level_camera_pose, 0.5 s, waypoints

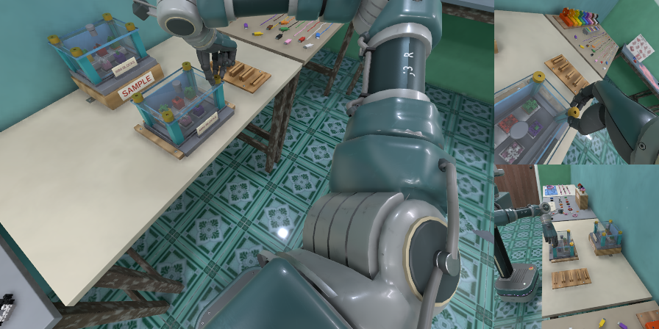R -83 332 494, -1 100 0, 37 1 93, 17, tips 16 30 124, 24 61 125, 6 62 125, -10 43 56, -22 41 51. Base. Head -41 57. Camera 454, 0 84 55, 100 0 0
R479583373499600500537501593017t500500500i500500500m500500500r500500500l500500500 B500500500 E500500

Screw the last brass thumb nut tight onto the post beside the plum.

R479583373500600499598501520002t502514496i498492497m500493497
